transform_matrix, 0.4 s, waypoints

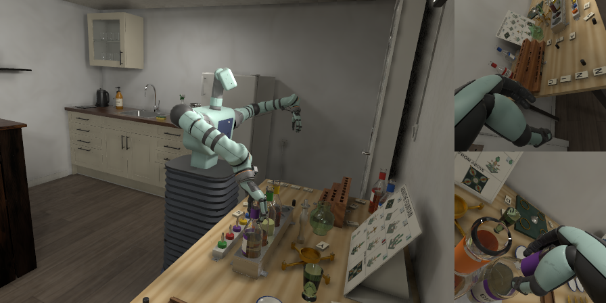R 511 -610 1011, 2 -5 -100, 87 -50 5, 34, tips 12 16 104, 18 62 105, 3 63 106. L 383 466 1128, 0 0 -100, -63 77 0, 44, tips 13 -11 104, 18 -68 106, 4 -67 106. Base. Camera 774 -1448 1448, -40 88 -25, 90 43 6
right matrix: 0.501 0.865 0.022 0.511 0.865 -0.499 -0.053 -0.610 -0.035 0.046 -0.998 1.011; gripper: 0.034; thumb: 0.012 0.016 0.104; index: 0.018 0.062 0.105; middle: 0.003 0.063 0.106
left matrix: -0.774 -0.634 0.001 0.383 -0.634 0.774 0.003 0.466 -0.002 0.001 -1.000 1.128; gripper: 0.044; thumb: 0.013 -0.011 0.104; index: 0.018 -0.068 0.106; middle: 0.004 -0.067 0.106
base: 0.000 0.000 0.000

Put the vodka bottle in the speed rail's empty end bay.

right matrix: 0.501 0.865 0.022 0.511 0.865 -0.499 -0.053 -0.610 -0.035 0.046 -0.998 1.012; gripper: 0.045; thumb: 0.012 0.011 0.104; index: 0.017 0.068 0.105; middle: 0.003 0.069 0.106
left matrix: -0.774 -0.633 0.001 0.383 -0.633 0.774 0.001 0.465 -0.002 0.000 -1.000 1.129
base: 0.000 0.000 0.001
